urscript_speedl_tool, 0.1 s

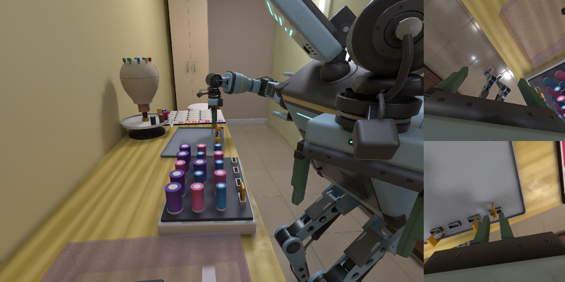R 7 331 1116, 0 100 0, 18 0 98, 21. L 165 194 217, 0 100 0, -69 0 73, 110. Base. Camera 414, -1 38 93, 100 2 0

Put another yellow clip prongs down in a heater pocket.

speedl(in_tool([0.000, 0.001, 0.110, 0.00, 0.00, -0.26]), a=5) # right
rq_move(207) # right
speedl(in_tool([0.000, 0.000, 0.000, 0.00, 0.00, 0.00]), a=5) # left
rq_move(0) # left
set_base([0.000, 0.000, 0.00])
